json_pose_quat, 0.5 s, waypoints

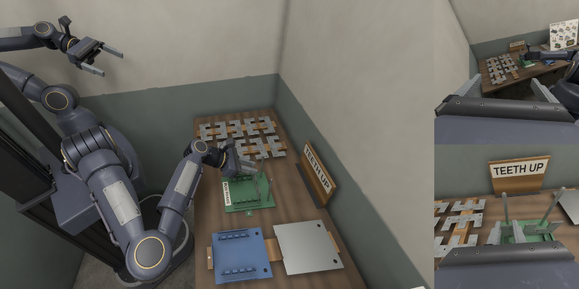R 458 -464 926, 69 -50 -53, -58 -81 0, 24. L 263 60 1241, 53 -74 -43, -84 -52 -14, 110. Base. Camera 95 -754 1508, 42 57 -70, 75 -66 -8
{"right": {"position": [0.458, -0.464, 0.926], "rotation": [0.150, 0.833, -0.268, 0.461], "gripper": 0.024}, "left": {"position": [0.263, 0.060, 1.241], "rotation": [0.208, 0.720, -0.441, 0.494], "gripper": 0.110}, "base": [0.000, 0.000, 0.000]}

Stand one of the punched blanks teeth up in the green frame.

{"right": {"position": [0.458, -0.467, 0.914], "rotation": [0.150, 0.833, -0.265, 0.461], "gripper": 0.000}, "left": {"position": [0.263, 0.061, 1.241], "rotation": [0.208, 0.719, -0.441, 0.495]}}
